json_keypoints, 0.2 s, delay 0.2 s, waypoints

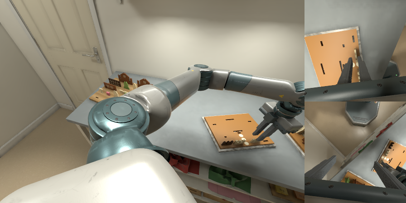R 601 -26 300, 0 0 -100, 0 100 0, 128. L 674 198 75, 0 0 -100, -27 -96 0, 18. Base. Head 69 43. Camera 88 78 604, 26 68 -68, 93 -36 0
{"right": {"points": [601.4, -25.5, 419.8, 601.1, -99.5, 299.8, 601.2, 48.5, 299.8]}, "left": {"points": [673.8, 197.8, 194.6, 668.6, 179.5, 74.6, 678.8, 216.1, 74.6]}, "base": [0.0, 0.0, 0.000], "head": [1.205, 0.751]}

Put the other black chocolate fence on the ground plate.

{"right": {"points": [600.9, -25.3, 420.0, 600.8, -99.3, 300.0, 601.0, 48.7, 299.9]}, "left": {"points": [594.7, 261.9, 217.5, 588.9, 243.0, 97.7, 599.5, 279.4, 97.4]}, "base": [-0.2, 0.1, 0.000]}
